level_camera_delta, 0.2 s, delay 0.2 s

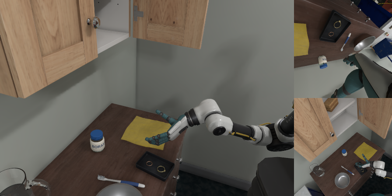R 50 531 697, -90 6 44, -27 71 -65, 96, tips 15 -12 123, 21 106 124, 4 106 125, -13 107 122, -28 104 102. Camera 1551, 2 50 87, 100 -4 0

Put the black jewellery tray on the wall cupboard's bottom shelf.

R522556477440524490500t500500500
